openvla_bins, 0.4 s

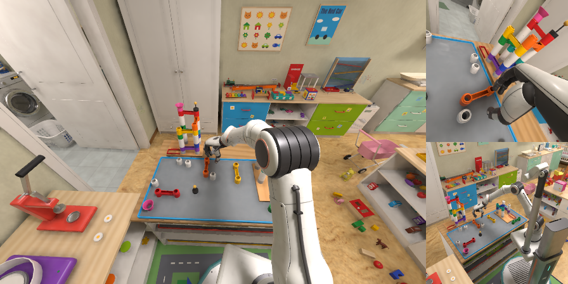R -1 101 956, 1 74 67, -61 -53 59, 51, tips 21 31 176, 33 103 178, 9 103 178, -14 57 93, -30 55 84. Base. Camera 1633, 0 -74 -68

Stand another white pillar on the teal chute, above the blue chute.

82 131 141 128 154 152 95 128 128 128 128 128 128 128 128 128 128 128 128 128 128 128 128 128 128
